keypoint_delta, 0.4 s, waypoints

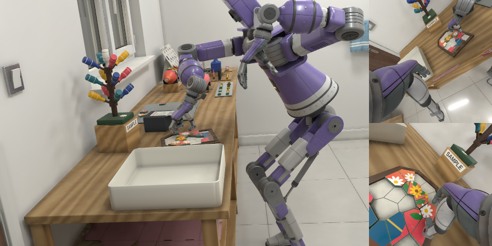R -59 539 1749, 10 100 2, -96 10 -25, 27, tips 15 18 107, 16 76 108, 6 44 66, -10 42 59. L 240 276 1454, 29 94 -15, 95 -30 -3, 96, tips 15 12 123, 21 -106 124, 4 -106 125, -12 -107 122. Base. Camera 560, -3 27 96, 99 11 0

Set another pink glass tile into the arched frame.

R490444523497500496505499502t499500500i500499499m500500507r500499507 L500500500 B500500500
